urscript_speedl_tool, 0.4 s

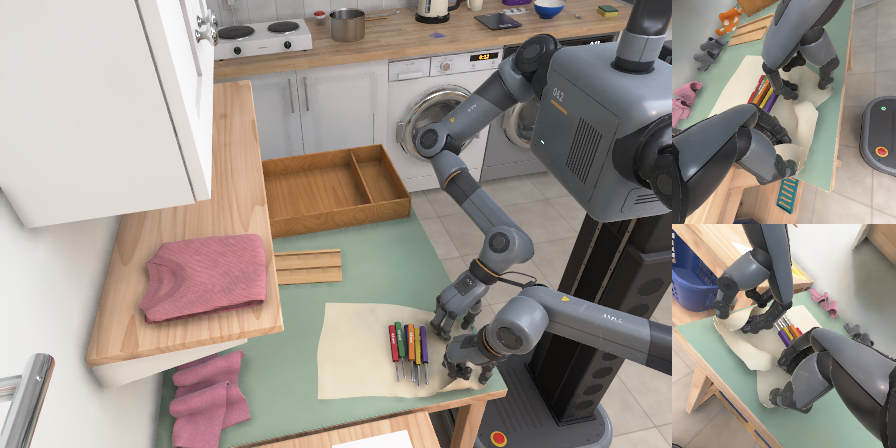R 225 857 649, -3 100 -1, -90 -4 -43, 36, tips 17 21 123, 26 73 125, 6 73 125, -13 40 66. L 237 854 533, 20 97 -13, 80 -24 -54, 22, tips 17 -28 124, 25 -67 125, 6 -66 124, -13 -40 67. Base. Camera 1699, -3 64 77, 100 5 0

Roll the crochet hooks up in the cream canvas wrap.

speedl(in_tool([0.000, 0.000, 0.000, 0.00, 0.00, 0.00]), a=5) # right
rq_move(160) # right
set_thumb([0.000, 0.000, 0.000]) # right
set_index([0.000, 0.000, 0.000]) # right
set_middle([0.000, 0.000, 0.000]) # right
set_ring([0.000, 0.000, 0.000]) # right
speedl(in_tool([-0.001, 0.007, 0.003, 0.00, 0.00, 0.00]), a=5) # left
rq_move(212) # left
set_thumb([0.000, -0.005, 0.000]) # left
set_index([-0.001, 0.007, -0.001]) # left
set_middle([0.000, 0.008, 0.000]) # left
set_ring([0.000, 0.000, -0.003]) # left
set_base([0.000, 0.000, 0.000])
